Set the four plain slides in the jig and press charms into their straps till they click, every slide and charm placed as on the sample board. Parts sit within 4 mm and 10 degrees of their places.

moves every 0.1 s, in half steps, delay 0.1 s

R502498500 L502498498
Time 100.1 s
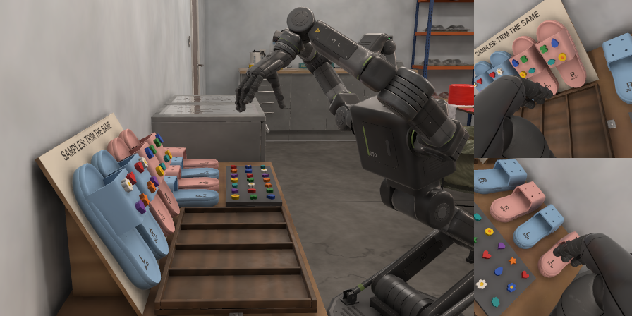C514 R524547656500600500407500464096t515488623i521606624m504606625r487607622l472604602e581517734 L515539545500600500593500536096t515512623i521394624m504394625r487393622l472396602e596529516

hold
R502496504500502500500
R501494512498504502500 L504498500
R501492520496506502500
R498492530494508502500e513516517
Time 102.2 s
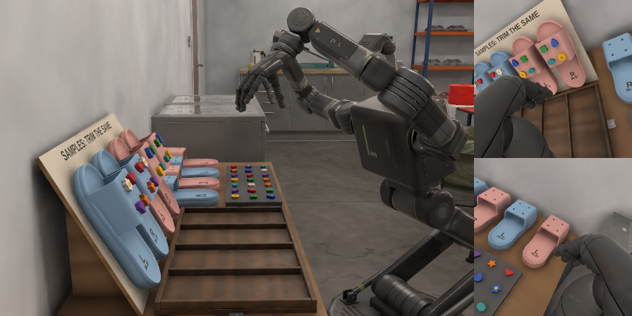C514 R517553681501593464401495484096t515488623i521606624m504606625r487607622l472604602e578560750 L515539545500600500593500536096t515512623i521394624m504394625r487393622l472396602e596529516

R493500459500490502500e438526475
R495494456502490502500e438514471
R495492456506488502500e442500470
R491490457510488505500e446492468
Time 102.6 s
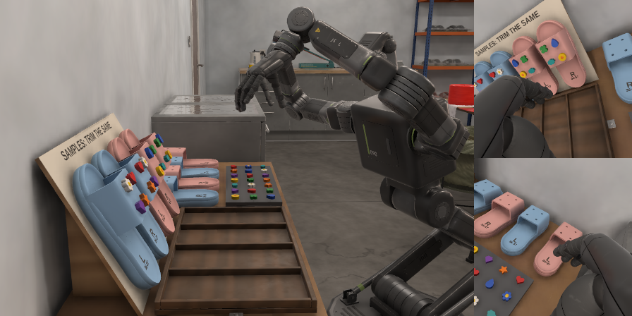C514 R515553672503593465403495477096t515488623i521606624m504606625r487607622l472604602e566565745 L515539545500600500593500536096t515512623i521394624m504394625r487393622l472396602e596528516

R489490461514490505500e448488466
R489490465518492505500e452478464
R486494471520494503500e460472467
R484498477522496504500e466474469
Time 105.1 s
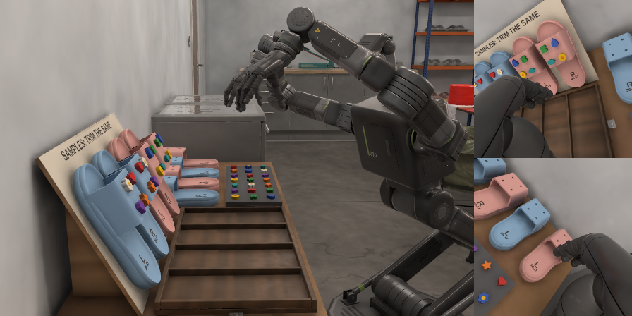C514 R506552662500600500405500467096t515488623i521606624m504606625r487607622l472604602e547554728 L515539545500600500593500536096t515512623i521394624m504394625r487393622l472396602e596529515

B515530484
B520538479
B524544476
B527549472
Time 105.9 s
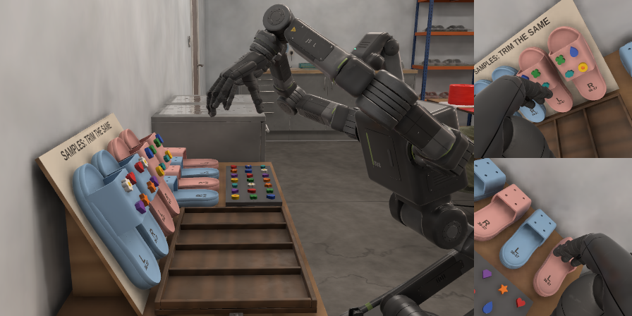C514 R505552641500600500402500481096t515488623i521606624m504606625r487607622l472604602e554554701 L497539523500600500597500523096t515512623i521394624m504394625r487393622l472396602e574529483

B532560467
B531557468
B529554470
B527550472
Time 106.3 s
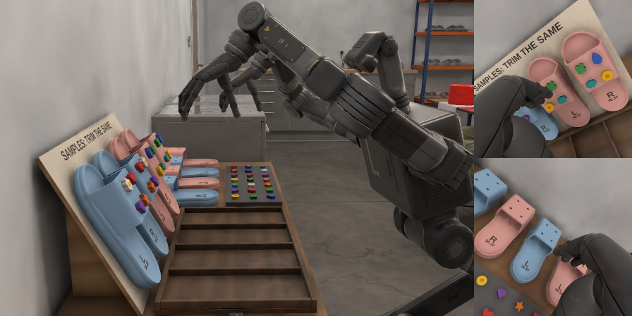C514 R503552626500600500400500491096t515488623i521606624m504606625r487607622l472604602e558554681 L483539509501600500599499513096t515512623i521394624m504394625r487393622l472396602e555529462

B524545475
B520537479
B516530483
B511522488
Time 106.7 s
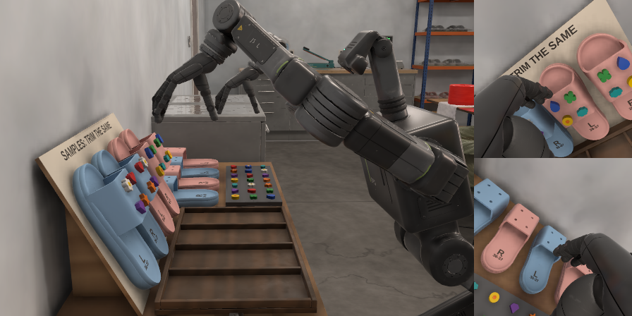C514 R500552614500600500400500498096t515488623i521606624m504606625r487607622l472604602e559554665 L471539500500600500600500505096t515512623i521394624m504394625r487393622l472396602e540529447

B507514493
hold
hold
hold
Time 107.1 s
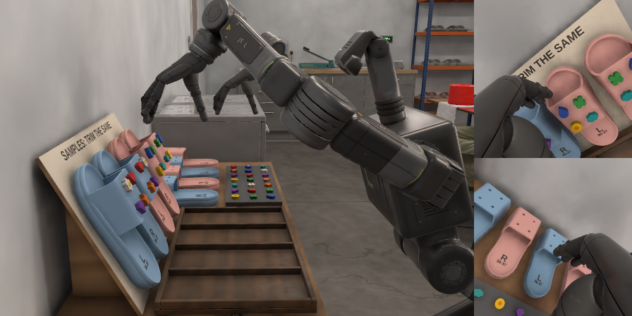C514 R499552610500600500400500501096t515488623i521606624m504606625r487607622l472604602e559554660 L467539497500600500600500503096t515512623i521394624m504394625r487393622l472396602e534528443

hold
hold
hold
hold
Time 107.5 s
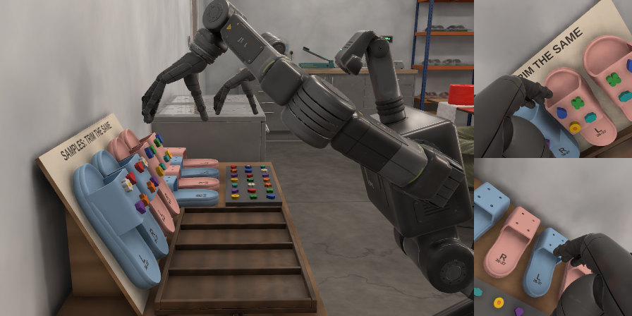C514 R499552611500600500400500501096t515488623i521606624m504606625r487607622l472604602e559554660 L468539498500600500600500503096t515512623i521394624m504394625r487393622l472396602e534529443

hold
R491502507 L513502487
R479510518 L526508472
R461520533 L544514451
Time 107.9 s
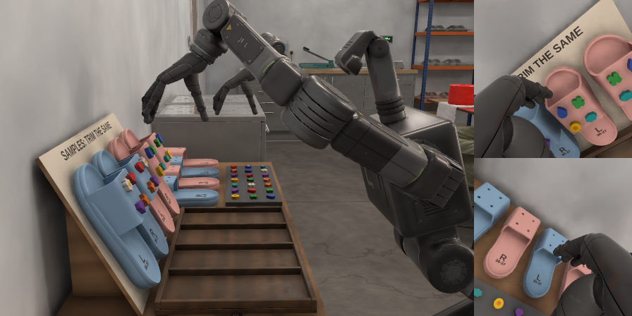C514 R498552612500600500400500501096t515488623i521606624m504606625r487607622l472604602e559554660 L468539497500600500600500503096t515512623i521394624m504394625r487393622l472396602e535529442

R448526546 L559518434
R438532556500502500500 L570522425
R431536561 L574524419
R429536563 L574524417e562532420
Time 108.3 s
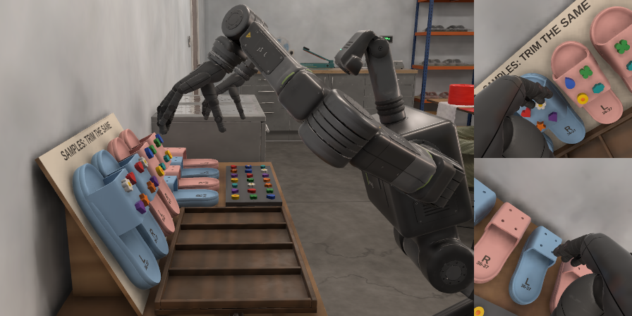C514 R487558621501600500400501501096t515488623i521606624m504606625r487607622l472604602e560557661 L479543485500600500600500503096t515512623i521394624m504394625r487393622l472396602e542534427

R429536563502502502500 L574524417e570530425
R427536565 L576526417
R429536563 L576524419
R427538563e471502484 L576524417
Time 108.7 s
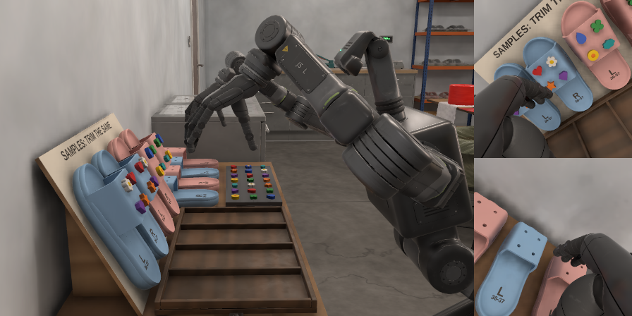C514 R472566635501600500400501502096t515488623i521606624m504606625r487607622l472604602e557560660 L495549468500600500600500503096t515512623i521394624m504394625r487393622l472396602e556541411

R427536563502502502500 L574524419
R429534563 L574524421
R429536561500502502500 L574526419
R431534559 L574526419
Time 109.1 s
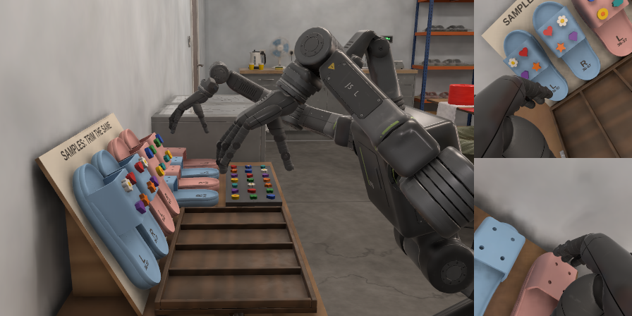C514 R456575648501600500400501503096t515488623i521606624m504606625r487607622l472604602e550561655 L510555451500600500600500503096t515512623i521394624m504394625r487393622l472396602e574551399

R438530554 L574524419
R455520539 L570522423
R470512526502502502500 L565520429
R485502513 L550516448
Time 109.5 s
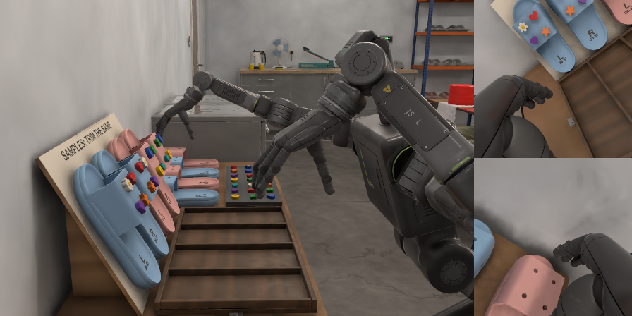C514 R443582659501600499400501503096t515488623i521606624m504606625r487607622l472604602e539560646 L526560434500600500600500503096t515512623i521394624m504394625r487393622l472396602e596562394

L535510464
L517504483
L506500494500500500500
hold
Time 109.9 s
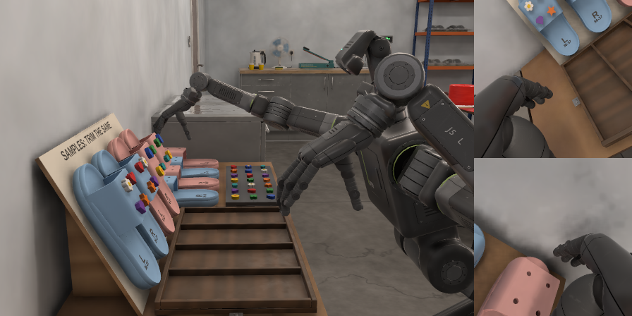C514 R441582661500600500400500504096t515488623i521606624m504606625r487607622l472604602e537559644 L533563426500600500600500503096t515512623i521394624m504394625r487393622l472396602e606567394

hold
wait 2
L502496500
R500498502 L504496500
hold
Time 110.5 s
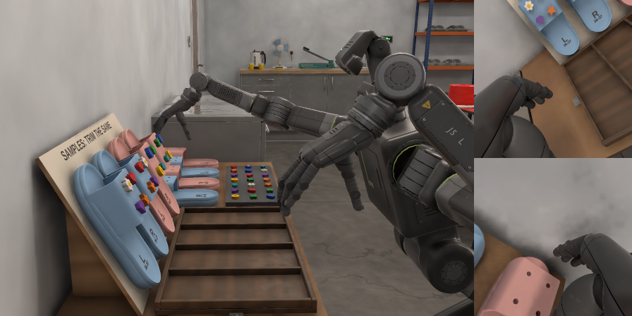C514 R441582661500600500400500504096t515488623i521606624m504606625r487607622l472604602e537559644 L533563426500600500600500503096t515512623i521394624m504394625r487393622l472396602e606567395

R502496500
hold
hold
R502510498
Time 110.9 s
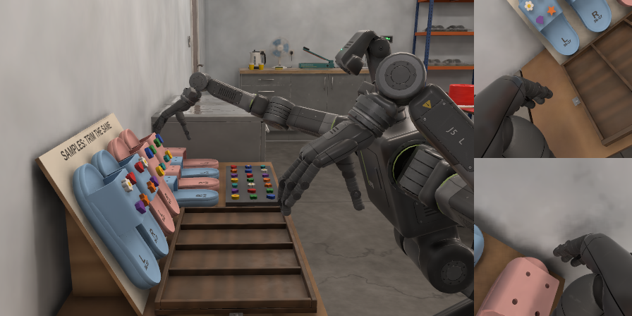C514 R441582661500600500400500504096t515488623i521606624m504606625r487607622l472604602e536559644 L534563426500600500600500503096t515512623i521394624m504394625r487393622l472396602e606567395

R502524498
R502540498500498500500
R500548498
R502544498
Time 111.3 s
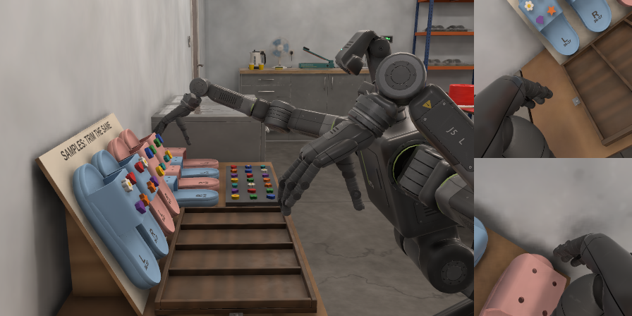C514 R441589661500600500400500503096t515488623i521606624m504606625r487607622l472604602e537562645 L534563426500600500600500503096t515512623i521394624m504394625r487393622l472396602e606567395

R502532500
R502516500
hold
hold
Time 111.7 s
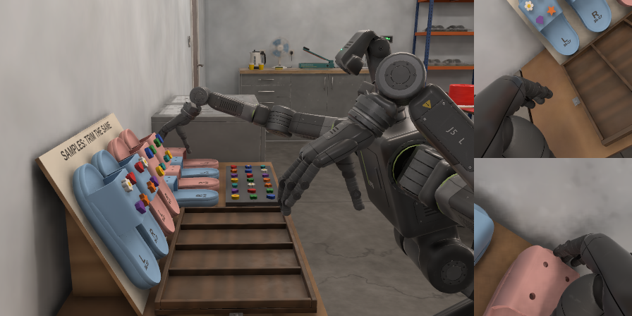C514 R441595661500600500400500503096t515488623i521606624m504606625r487607622l472604602e539566647 L534563426500600500600500503096t515512623i521394624m504394625r487393622l472396602e606567395

hold
Rt500505501i500495501m500494500r500495500l500496502
Rt500511501i500489501m500489500r500489500l500492504
Rt500511501i500488501m500488500r500488500l500492504
Rt500509500i500492500m500494500r500494500
Rt500505501i500498500m500499500r500495500l501496502
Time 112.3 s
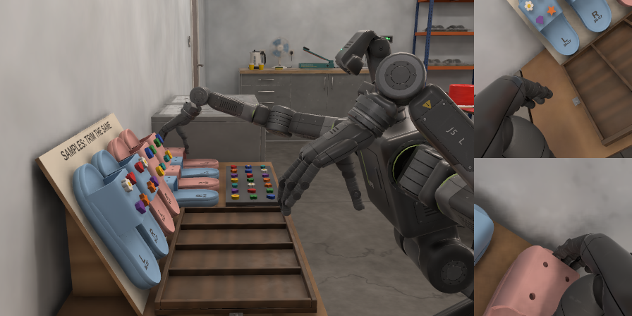C514 R441595661500600500400500503084t515497624i521595626m504597625r488597622l472598606e539566647 L534563426500600500600500503096t515512623i521394624m504394625r487393622l472396602e606567395

Rt500512501i500496501m500499500
Rt500519501i500492501m500497500
Rt500519501i500491501
Rt500520500i500488501m500495500l500497501
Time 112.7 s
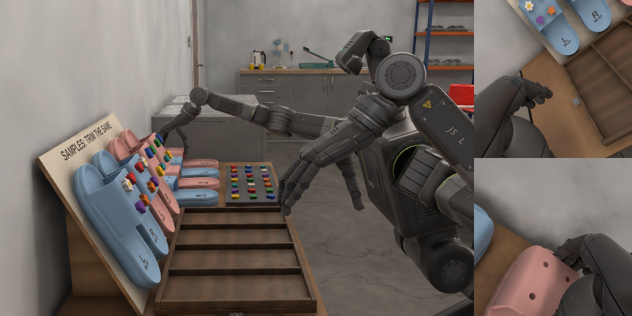C514 R441595661500600500400500503079t515501625i521595626m504595625r487595621l473594608e539566647 L534563426500600500600500503096t515512623i521394624m504394625r487393622l472396602e606567395

Rt500519500r500496500
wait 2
R502480498
R508462499
R532450500e526482522
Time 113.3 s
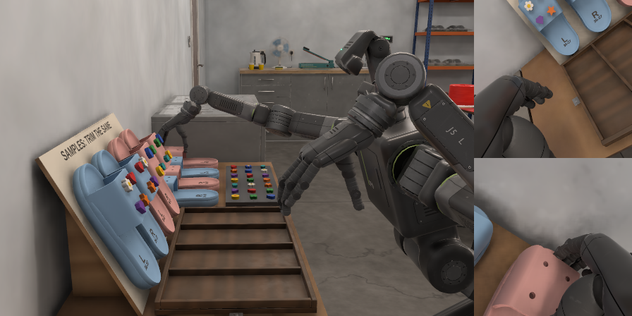C514 R441593661500600500400500503078t516501625i521594626m504594625r487595621l473591609e539565647 L534563426500600500600500503096t515512623i521394624m504394625r487393622l472396602e606567395

R562452501
R590466503
R606480502500498500500
R614490500
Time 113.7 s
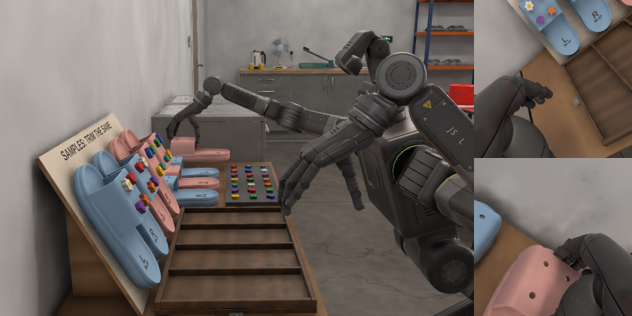C514 R455585661500600501400500503078t516501625i521594626m504594625r487595621l473591609e549564655 L534563426500600500600500503096t515512623i521394624m504394625r487393622l472396602e606568395

R613490492
R608490474
R602490451498498498500
R581490428
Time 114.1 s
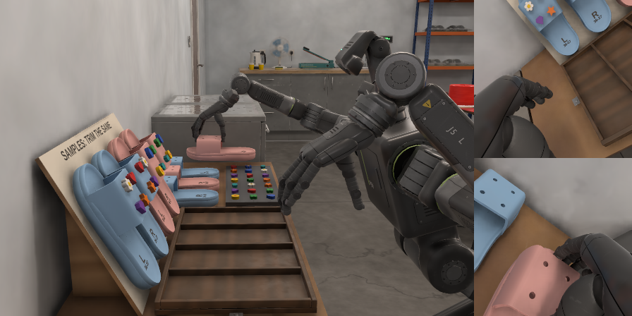C514 R478583658499600501400499503078t516501625i521594626m504594625r487595621l473591609e571566666 L534563426500600500600500503096t515512623i521394624m504394625r487393622l472396602e606567395

R561494408498498498500
R540496395t499519500r501495501
R524496389
R512496389e464494493
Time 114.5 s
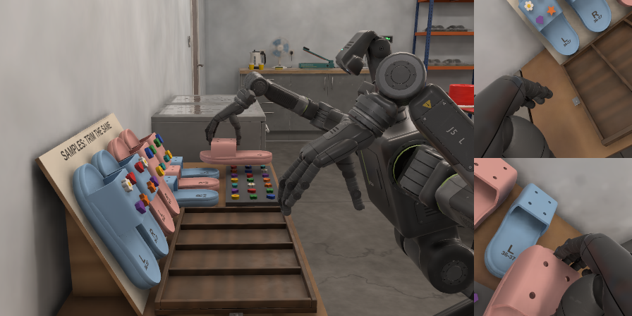C514 R489582639499600501400499502078t515501625i521594626m504594625r488595621l473591609e580566668 L534563426500600500600500503096t515512623i521394624m504394625r487393622l472396602e606567394

R506498386
R502496386500498500500r500496500 L502498500
R502498388
R504496388498498500500
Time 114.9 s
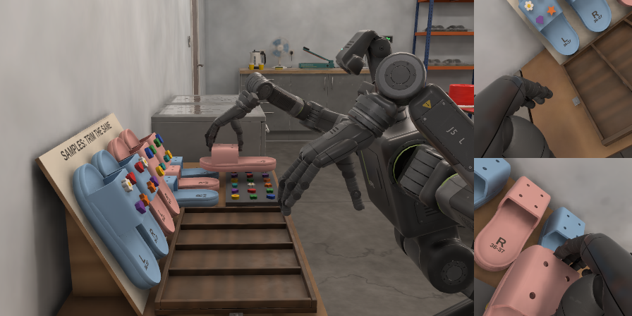C514 R490582615500600501400500501078t515501625i521594626m504594625r488595622l473591609e570565665 L534563426500600500600500503096t515512623i521394624m504394625r487393622l472396602e606567394

R504496386
R504498388500498498500e415488454
R504498388500498498500
R502496388
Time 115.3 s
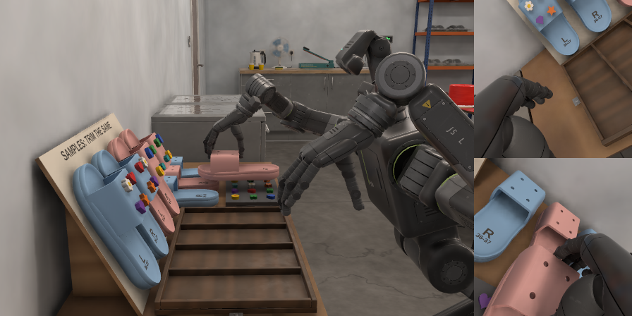C514 R491582591500600500400500500078t515501625i521594626m504594625r488595621l473591609e553564657 L534563426500600500600500503096t515512623i521394624m504394625r487393622l472396602e606567394

R502498390
R502500390500498500500
R502500388e426482416
R500500390e434476411
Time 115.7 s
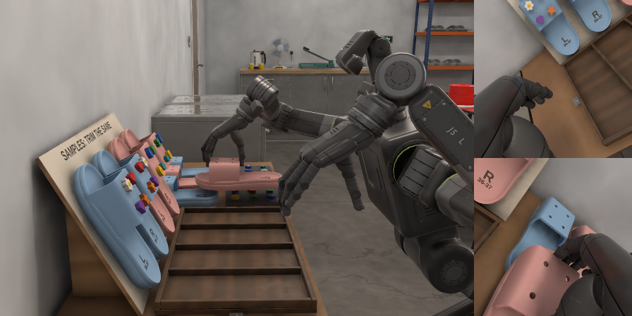C514 R491583567500600501400500499078t515501625i521594626m504594625r488595621l473591609e535562642 L534563425500600500600500503096t515512623i521394624m504394625r487393622l472396602e606567394

R498500390e446462412
R498502392498498502500e455464406
R498502392e459478405
R496506391e461490397
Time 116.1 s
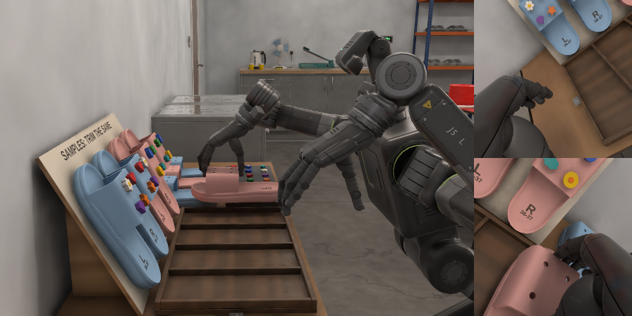C514 R491583543500600500400500498078t515501625i521594626m504594625r488595621l473591609e523555623 L534563425500600500600500503096t515512623i521394624m504394625r487393622l472396602e606567394

R494504389e468490393
R496506391500498500500e478488394
R496504391e489470397
R496504395e497470402
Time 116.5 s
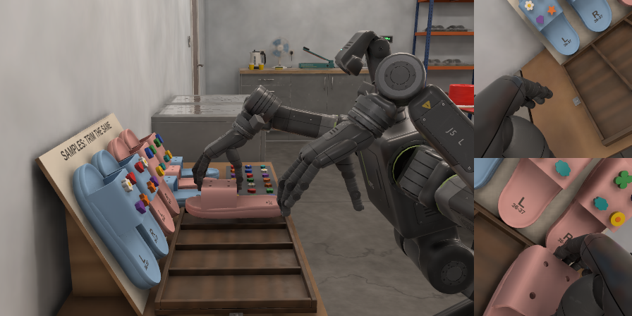C514 R489585520500600501400500498078t515501625i521594626m504594625r488595621l473591609e516552601 L533563425500600500600500503096t515512623i521394624m504394625r487393622l472396602e606567394

R495504405e499488404
R495502429e501498428
R497500456
R500498478
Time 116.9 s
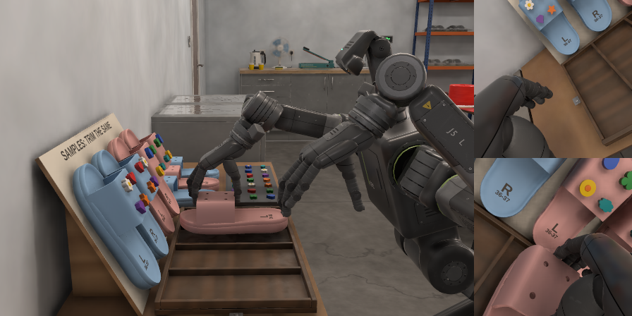C514 R488586501500600501400500498078t515501625i521594626m504594625r488595621l473591609e516548582 L534563425500600500600500503096t515512623i521394624m504394625r487393622l472396602e606567394

hold
hold
R502496504
hold
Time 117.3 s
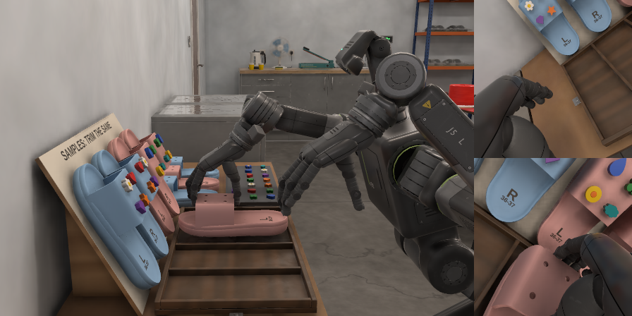C514 R488586499500600500400500497078t515501625i521594626m504594625r488595621l473591609e516548579 L534563425500600500600500502096t515512623i521394624m504394625r487393622l472396602e606567394

hold
hold
R502496504
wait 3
R504510500
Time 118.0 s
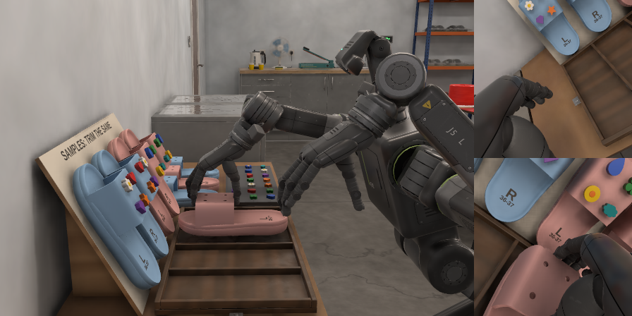C514 R488586500500600500400500497078t515501625i521594626m504594625r488595621l473591609e516548580 L534563425500600500600500503096t515512623i521394624m504394625r487393622l472396602e606567394

R504522500500498500500
R504528500
R502526502
R502514502
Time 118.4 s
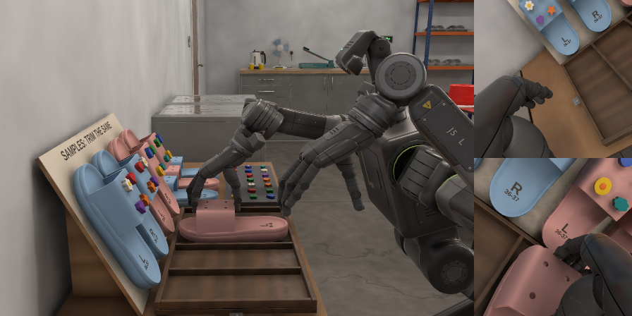C514 R488591499500600500400500497078t515501625i521594626m504594625r488595621l473591609e516551580 L534563425500600500600500503096t515512623i521394624m504394625r487393622l472396602e606567394

hold
R502498502
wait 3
Rt500509500i499494500m500498500r500498500
Rt500501500i500500501m500499500r500500501
Rt500499500i500501500m500501500r500501500l500501500
Rt500499500i500502500m500502500r500502500l500502499
Rt500499501i500502500m500503500r500503500l500503499
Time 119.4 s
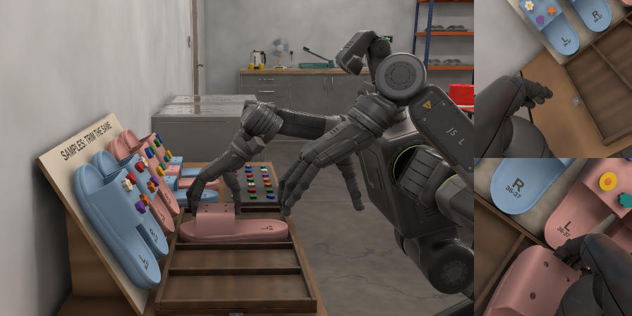C514 R488593500500600500400500497081t515499624i521596626m504594625r488596622l473591608e515552580 L534563425500600500600500503096t515512623i521394624m504394625r487393622l472396602e606567394

Rt500498500i500503500m500503500r500503500l500503499
Rt500493500m500507500r500506500l500507497
Ri500504500l500508496
Rl500507496
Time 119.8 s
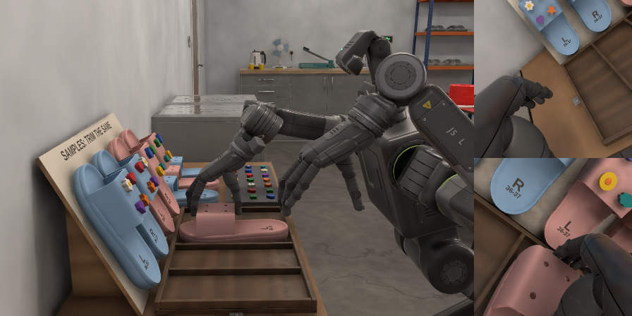C514 R488593500500600500400500497087t515496625i521599626m504598625r487600622l473595607e515552580 L534563425500600500600500503096t515512623i521394624m504394625r487393622l472396602e606567394

hold
hold
R502496502l499504498
R502494502
R502492502
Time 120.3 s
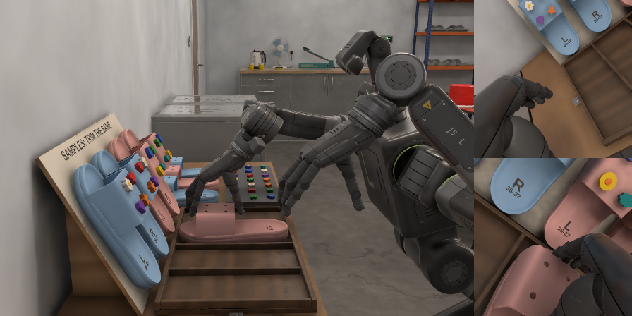C514 R488593500500600500400500497096t515492624i521602625m504602625r487603622l473599605e515552580 L534563425500600500600500503096t515512623i521394624m504394625r487393622l472396602e606567394

R502484502
R502472502
R501458516
R499450544e504474534
